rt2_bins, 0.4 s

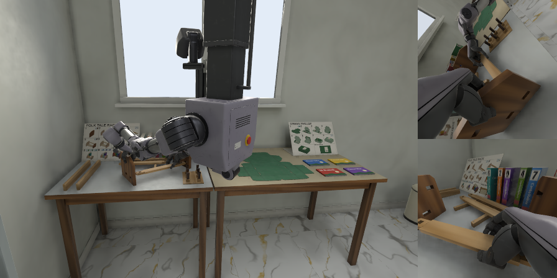R 565 -253 829, 22 54 -81, 95 -32 5, 34, tips 15 22 124, 23 71 125, 5 70 125, -12 43 56, -28 40 51. L 675 -13 911, 37 -10 -92, 39 92 6, 12, tips 15 -29 124, 21 -57 125, 5 -55 125, -11 -53 122, -29 -51 109. Base. Camera -451 766 1438, 54 -79 -28, -82 -57 2

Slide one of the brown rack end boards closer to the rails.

0 128 132 127 128 128 132 204 128 128 128 128 128 128 128 128 128 128 128 128 128 128 128 128 128 128 128 128 128 255 128 128 128 128 128 128 128 128 128 128 128 128 128 128 128 128 128 128
